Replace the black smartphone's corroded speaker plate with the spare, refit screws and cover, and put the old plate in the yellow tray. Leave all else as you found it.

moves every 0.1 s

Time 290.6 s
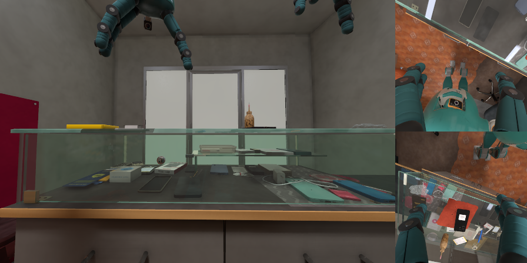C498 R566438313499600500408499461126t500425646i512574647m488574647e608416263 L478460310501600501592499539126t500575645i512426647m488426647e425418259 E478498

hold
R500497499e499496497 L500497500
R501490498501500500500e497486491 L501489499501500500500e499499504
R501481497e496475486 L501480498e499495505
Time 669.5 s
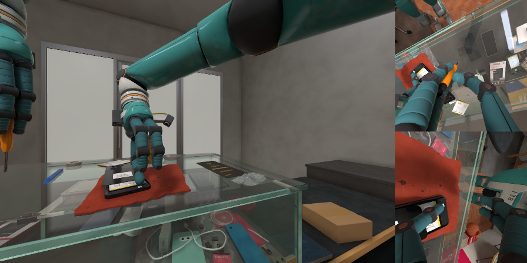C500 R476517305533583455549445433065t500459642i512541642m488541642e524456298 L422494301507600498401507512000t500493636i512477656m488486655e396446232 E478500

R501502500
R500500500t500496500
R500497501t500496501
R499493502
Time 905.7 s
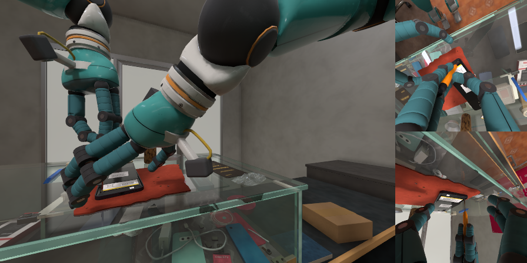C500 R471516298436569533455500411100t500441645i512558647m488558647e573442303 L457503305507600498401508512000t500492636i512477656m488486655e410447245 E478500

L500502500
hold
L500501500
L500502500
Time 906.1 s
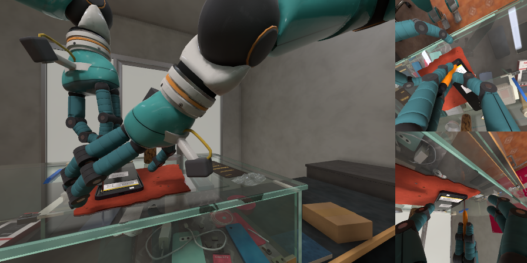C500 R471516298436569533455500411100t500441645i512558647m488558647e573442303 L457503305507600498401508512000t500492636i512477656m488486655e409447245 E478500

hold
L500503500
hold
hold
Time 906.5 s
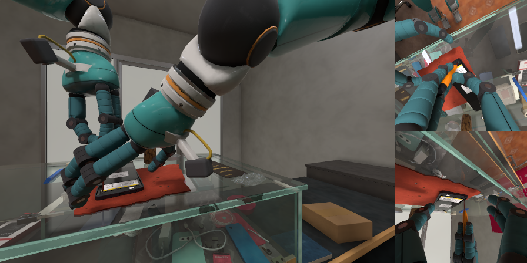C500 R471516298436569532455500411100t500441645i512558647m488558647e573442303 L457504305508600498401508512000t500492636i512477656m488486655e409447245 E478500

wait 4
L499501499
L499500499
L500499500
L500498500
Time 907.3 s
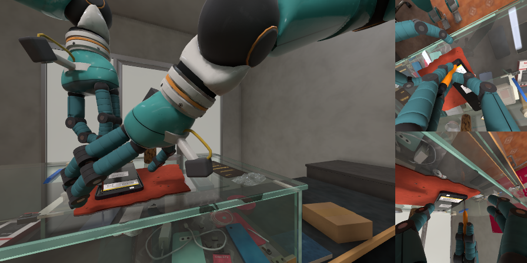C500 R471516298436569532455500411100t500441645i512558647m488558647e573442303 L457503305508600498401508512000t500492636i512477656m488486655e409447245 E478500

L500498500
L500498500
hold
hold
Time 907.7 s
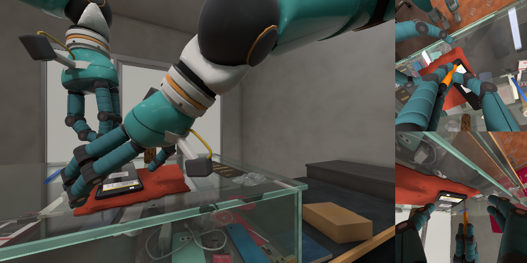C500 R471516298436569533455500411100t500441645i512558647m488558647e573442303 L457503305507600498401508512000t500492636i512477656m488486655e409447245 E478500

hold
hold
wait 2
L500501500e501497500
L500502500
